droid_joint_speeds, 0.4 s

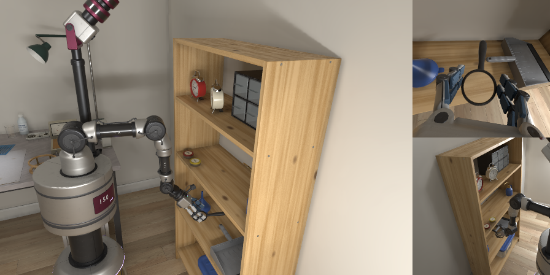R joints -34 81 96 10 -42 0, 530 305 609, 64 29 -71, 41 -91 0, 83. Torso joints 15. Camera 955 -910 1616, -29 87 -40, 94 33 3

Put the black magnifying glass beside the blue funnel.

[-0.01, 0.50, -0.77, -0.34, 0.25, 0.03, 0.44, 0.000]
